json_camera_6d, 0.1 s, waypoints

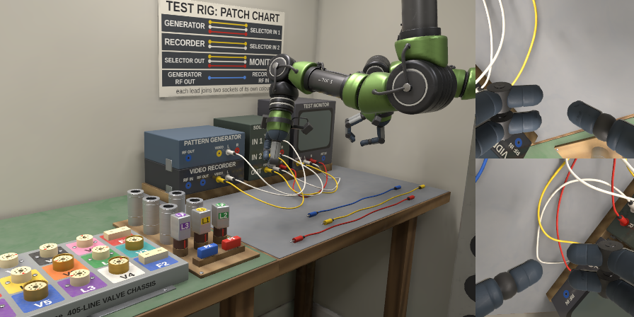R 370 -49 1412, -42 77 48, -89 -46 -4, 19, tips 0 -18 129, 12 18 131, -12 18 130. L 83 14 1164, -15 85 51, -5 51 -86, 19, tips 0 19 129, 12 -18 131, -12 -17 130. Base. Camera 413, 3 -98 -21
{"right": {"position": [0.370, -0.049, 1.412], "rotation": [-0.187, 0.440, -0.878, -0.890, -0.455, -0.038], "gripper": 0.019, "thumb": [0.000, -0.018, 0.129], "index": [0.012, 0.018, 0.131], "middle": [-0.012, 0.018, 0.130]}, "left": {"position": [0.083, 0.014, 1.164], "rotation": [0.988, 0.152, 0.038, -0.045, 0.508, -0.860], "gripper": 0.019, "thumb": [0.000, 0.019, 0.129], "index": [0.012, -0.018, 0.131], "middle": [-0.012, -0.017, 0.130]}, "base": [0.000, 0.000, 0.000]}

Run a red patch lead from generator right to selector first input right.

{"right": {"position": [0.457, 0.021, 1.400], "rotation": [-0.503, 0.282, -0.817, -0.829, -0.424, 0.364], "gripper": 0.019, "thumb": [0.000, -0.019, 0.130], "index": [0.012, 0.019, 0.131], "middle": [-0.012, 0.018, 0.130]}, "left": {"position": [0.118, 0.085, 1.104], "rotation": [0.905, 0.066, 0.419, 0.342, 0.471, -0.813], "gripper": 0.019, "thumb": [0.000, 0.018, 0.129], "index": [0.012, -0.018, 0.131], "middle": [-0.012, -0.018, 0.131]}, "base": [0.001, 0.000, 0.000]}
